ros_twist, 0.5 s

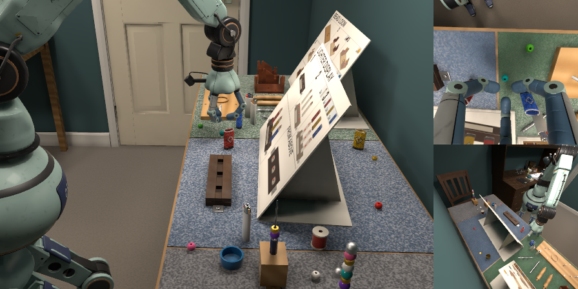R 496 98 50, 0 0 -100, 78 63 0, 23, tips 0 -20 133, 17 9 133, -17 10 132. Base. Camera 112 -912 548, 30 83 -47, 94 -34 0

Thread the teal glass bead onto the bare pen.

twist: {linear: {x: -0.002, y: -0.004, z: -0.081}, angular: {x: 0.00, y: 0.00, z: 0.00}}
gripper: {position: 0.023}
thumb: {thumb_x: 0.000, thumb_y: 0.000, thumb_z: 0.000}
index: {index_x: 0.000, index_y: 0.000, index_z: 0.000}
middle: {middle_x: 0.000, middle_y: 0.000, middle_z: 0.000}
cmd_vel: {linear: {x: 0.000, y: 0.000}, angular: {z: 0.000}}
